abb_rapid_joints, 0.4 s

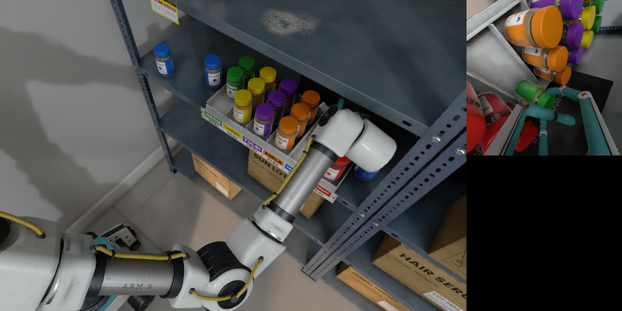R joints 40 37 -6 81 65 -74 -18, 777 -383 887, 62 45 -64, 66 15 74, 64, tips 0 54 154, 13 6 199, -42 22 200. Torso joints 316. Base. Camera 183 -520 1573, 40 33 -85, 63 -77 0
MoveAbsJ [40.3,36.6,-6.0,81.4,64.8,-74.2,-18.1], vmax, fine, tool0;
g_MoveTo 64.1;
Set_thumb [0.0,53.6,154.0];
Set_index [13.0,6.0,198.8];
Set_middle [-42.2,21.7,200.2];
Set_torso [316.0];
Set_base [0.0,0.0,0.0];

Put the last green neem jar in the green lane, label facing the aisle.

MoveAbsJ [40.5,36.8,-6.0,81.8,64.8,-74.5,-17.8], vmax, fine, tool0;
g_MoveTo 49.6;
Set_thumb [0.0,53.7,153.9];
Set_index [3.0,6.2,196.2];
Set_middle [-32.0,18.7,199.3];
Set_base [0.2,0.0,0.0];
